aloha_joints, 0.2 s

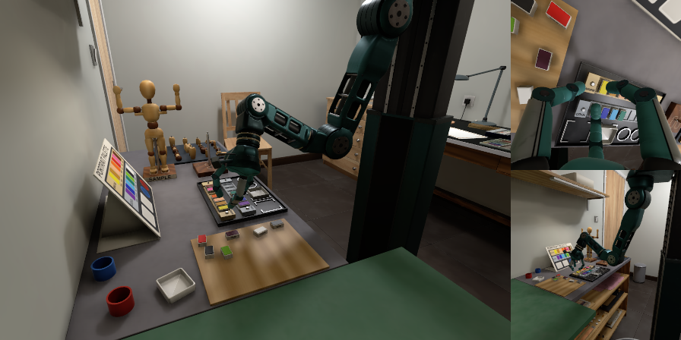R joints 17 13 108 30 -102 95, 496 -100 871, 24 -26 -94, -32 -93 18, 38, tips 0 -28 152, 23 14 153, -24 14 153. Torso joints 685. Base. Camera 795 501 1215, -50 -78 -37, -84 54 -1
[0.303, 0.232, 1.879, 0.532, -1.784, 1.665, 0.26, 0.000, -0.028, 0.152, 0.023, 0.014, 0.153, -0.024, 0.014, 0.153, 0.685, 0.000, 0.000, 0.000]

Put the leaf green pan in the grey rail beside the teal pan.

[0.215, 0.308, 1.748, 0.594, -1.833, 1.499, 0.26, 0.000, -0.027, 0.152, 0.023, 0.014, 0.152, -0.023, 0.013, 0.153, 0.685, 0.000, 0.000, 0.000]
